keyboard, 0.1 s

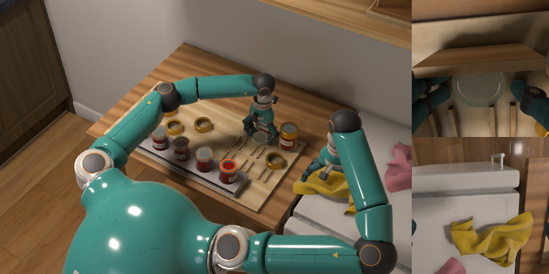R 283 1147 879, 0 100 1, -83 -1 56, 126, tips 0 -75 146, 12 74 147, -12 74 147. L 131 1355 1260, -1 100 1, 75 1 -66, 60, tips 0 39 145, 12 -38 147, -12 -38 147. Base. Camera 1383, -3 73 68, 100 4 0

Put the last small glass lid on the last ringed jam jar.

L> x1 thumb 0 -3 0 index 0 2 0 middle 0 3 0
